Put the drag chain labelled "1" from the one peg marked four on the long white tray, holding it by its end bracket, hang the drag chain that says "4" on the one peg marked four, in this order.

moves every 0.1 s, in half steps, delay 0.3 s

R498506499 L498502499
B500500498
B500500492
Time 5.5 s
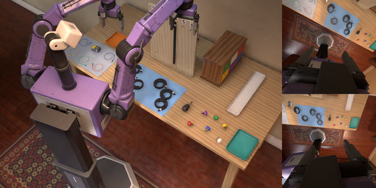C552 R531735523500600500592500460094e473724481 L447759564500600500592500460094e371730538

B500500483
L501504498 B500500474
R502504494 B500500466
L503504497 B500500458
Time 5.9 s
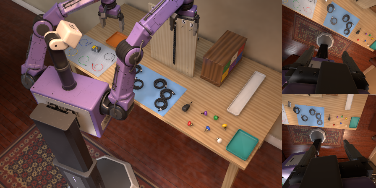C552 R532735522500600500591500459094e473724480 L448759564500600500591500459094e372730538

B500500451
R500506496 B500500445
B500500439
B500500434
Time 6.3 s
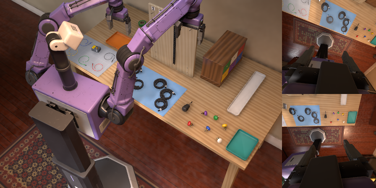C552 R537735506500600500586500449094e474724473 L458759557500600500586500449094e378730540

L499502497 B500500429
B500500425
B500500421
B500500419
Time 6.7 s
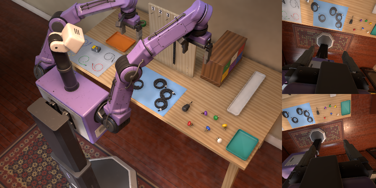C552 R541735478500600500575500434094e472724458 L473759543500600500575500434094e391730541

B500500418
R496504498 B500500417
B500500417
B500500418
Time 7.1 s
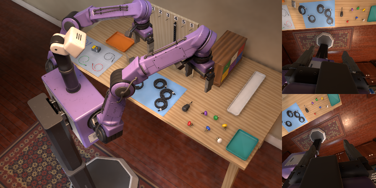C552 R538735443500600500557500418094e467724440 L488759522500600500557500418094e407730540

B500500420
B500500423
B500500427
B500500431
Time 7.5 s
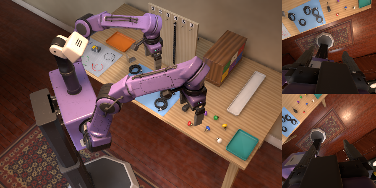C552 R526735408500600500535500406094e456724423 L497759497500600500535500406094e423730534

B500500437
B500500443
R498506504 B500500449
B500500456
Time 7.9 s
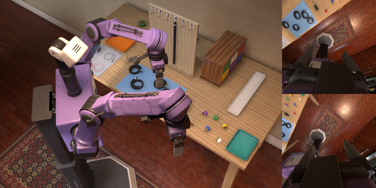C552 R509735381500600500514500401094e444724410 L500759474500600500514500401094e436730526

B500500464
B500500471
R500504504 L500504504 B500500479
B500500488
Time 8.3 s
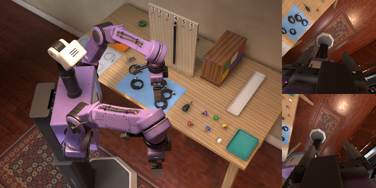C552 R494735365500600500500500400094e433724403 L499759459500600500500500400094e444730519

B502500496
L500502504 B510500500
R503506503 B522500501
B536500501
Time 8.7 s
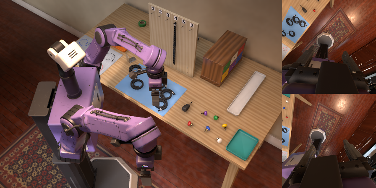C552 R488735360500600500494500400094e429724401 L498759453500600500494500400094e447730516

B548500500
B556500500
B560500500
B560500501
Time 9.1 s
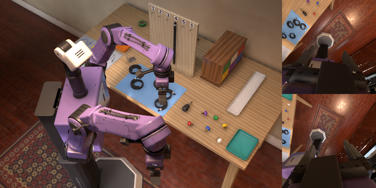C552 R498734360501600500494500400094e438724400 L508759453501600500494500400094e456730515

B556500500
B549500500
B538500500
B525500500
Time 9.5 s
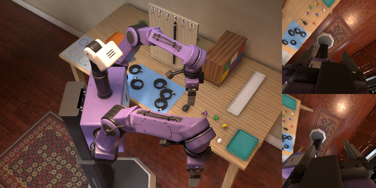C552 R527735358500600500494500400094e463724399 L536759451500600500494500400094e481730514

B512500500
B503500504
B499500512
B499500521
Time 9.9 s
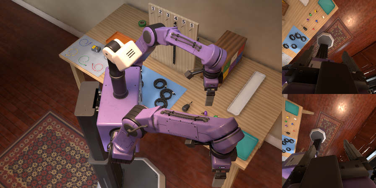C552 R542736357499600500494500400094e480724398 L551760450500600500494500400094e498730513

B499500530
R509508504 B500500538
R507508505 L507506505 B500500546
B500500553
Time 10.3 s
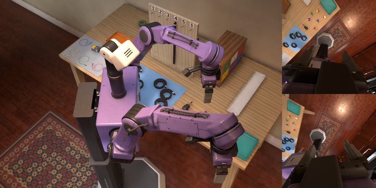C552 R544735361501600500498500400094e483724399 L549759455501600500499500400094e497730514

B500500560
R494502504 B500500566
B500500571
B500500575
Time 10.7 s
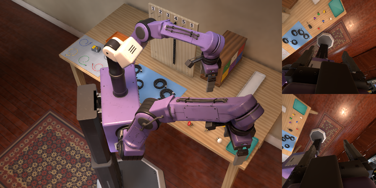C552 R560735377500600500513500401094e492724404 L552759471500600500513500401094e491730521

R501506498 B500500578
L497502501 B500500580
B500500582
B500500582
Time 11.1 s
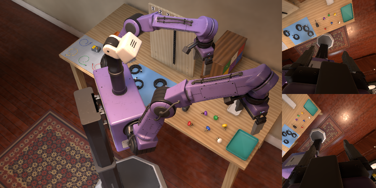C552 R577735405500600500534500406094e505724416 L549759494500600500534500406094e479730529

B500500582
B500500580
B500500577
B500500573
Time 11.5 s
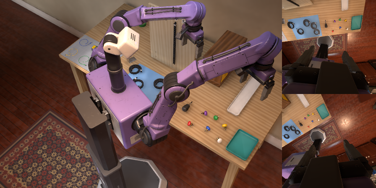C552 R589735439500600500556500417094e516724432 L539759519500600500556500417094e463730536

B500500569
B500500564
B500500557
L500502496 B500500550
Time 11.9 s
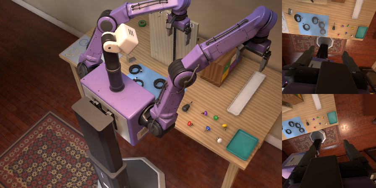C552 R592735472500600500574500432094e523724449 L526759539500600500574500432094e447730538

B500500543
R500506496 L502504496 B500500535
L501504498 B500500526
B500500517
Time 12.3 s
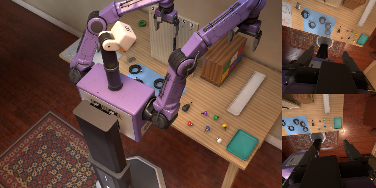C552 R589735497500600500584500445094e525724463 L513759551500600500584500445094e435730538

R501506494 L502502496 B500500508
R501506494
hold
hold
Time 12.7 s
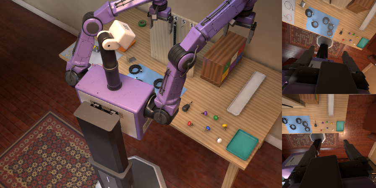C552 R587735507500600500587500452094e525724470 L507759556500600500587500452094e429730536

hold
hold
R501522503500500500495 L491516507
R507544505500500500481 L481530514500498500500
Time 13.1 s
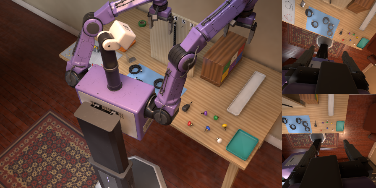C552 R588735506500600500587500452094e525724470 L507759555500600500588500452094e429730536

R515584511 L465558526500496500500
R523616518501500498485e458502536 L449582541500494500500
R529642523e459506550 L436602553500492500500
R532652527502500496487e468512554 L429612559500492500500
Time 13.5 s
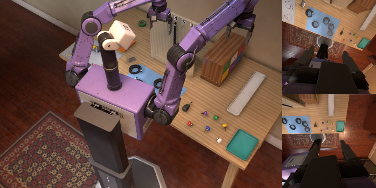C552 R588739507500600500587500451075e524724470 L506762556500600500588500452094e428730537

R531658529503500497500e482514547 L428618560500492500500
R529660528504500495491e492516544 L429620559500492500500
R527660529505500493500e496518544 L428618556500492500500
R522660536508500492497e500520546 L428618556500490500500
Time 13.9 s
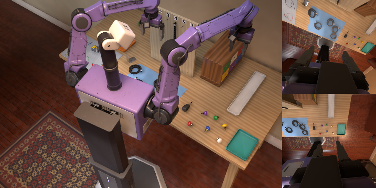C552 R593762511500600501587500451047e518725477 L495779565500600500590500456094e416728542

R513658545510502491500e501522548 L427618558500490500500
R507656555513504490500e499524548 L426620560500490500500
R496652564518510488500e495526546 L426620560500492500500
R486646572523518486500 L426620560500492500500
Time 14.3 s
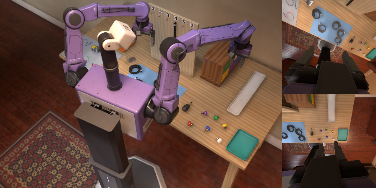C552 R597789516503600504587499451035e517728485 L483799575500600500592500461094e406729549

R472628579530534487500 L427618558500492500500e466534544
R461606585537548490500e478508516 L427618558502492501500e468536543
R454576582540560493500e478494495 L427618558502492501500e472538545
R449552578542564499500e479486482 L427618558502492501500
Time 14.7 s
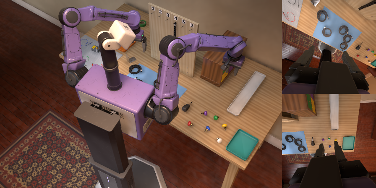C552 R597815527510599514584499445035e517732493 L471819586500600500594500466094e399734556

R447532573542564503500e480482476 L431614555500490500500
R444520569545564506500e482480471 L434606552500492500500
R443510567546562509500e485480469 L449584543502492501500
R443502562546560514500e487480468 L463558530
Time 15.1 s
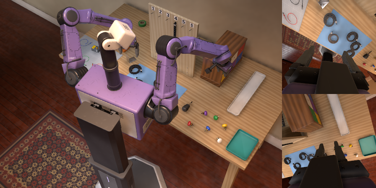C552 R589827541521593530561511422035e514733495 L459839596500600500595500470094e395741564

R442496560549558517500e501478461 L480532515
R443494556549554517500e544474438
R448494545543548516500e611476404
R456492537537540516500
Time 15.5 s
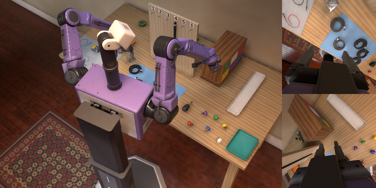C552 R580829553530584544528536411035e511730491 L450853603500600500597500474094e393747570

R462490532533534514500 L503502499500500500500
R460486537537536516500
R450482546544542519500
R440476553551544524500
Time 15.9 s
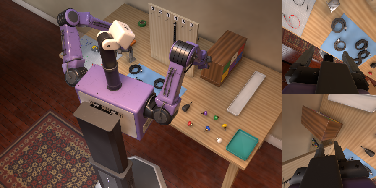C552 R571827561537575555500559419035e526727478 L449854603500600500597500474094e393748571

R435476555553544527500
R438474554556542531500
R438476552557540534500
R438476552558536536500
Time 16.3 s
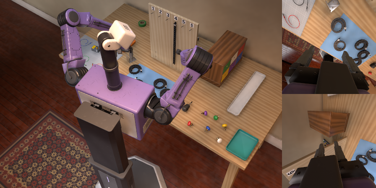C552 R562824568543565563474575440035e542732472 L450854603500600500597500474094e393748571

R436474553558532536500
R434472552560528537500
R434472552561526540500
R435472550561524540500
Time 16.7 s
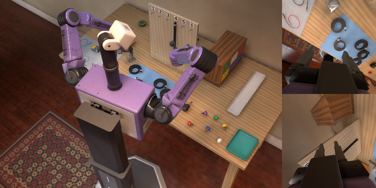C552 R552819577547551572448582476035e548737477 L450854603500600500597500474094e393748571

R437472549561522540500
R437472549561522540500
R438472547561520540500
R436472547561520540500
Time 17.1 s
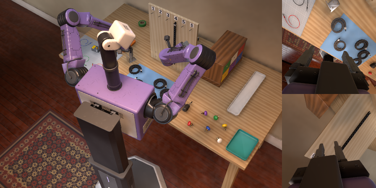C552 R541814586550535579430570513035e548742486 L450854603500600500597500474094e393748571

R439472546562520538500
R440472544562522538500
R441474542558520536500
R450478535549516532500
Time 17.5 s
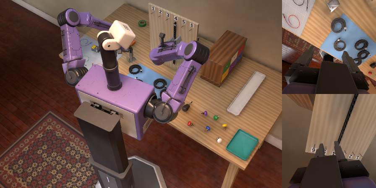C552 R531809595554517582420541544035e544747497 L450854603500600500597500474094e393748571

R464486524536512522500
R479492513522508514500
R491496505
hold
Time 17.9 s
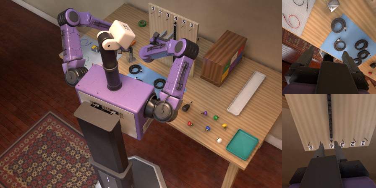C552 R521804602561503579421507561035e534753508 L450854603500600500597500474094e393748571

hold
hold
hold
hold
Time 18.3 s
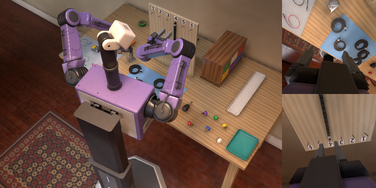C552 R519803603563500577423500563035e531754511 L450854603500600500597500474094e393748571

L500502500
R500504500
L500504500
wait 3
R506502507
R514502517500500500497
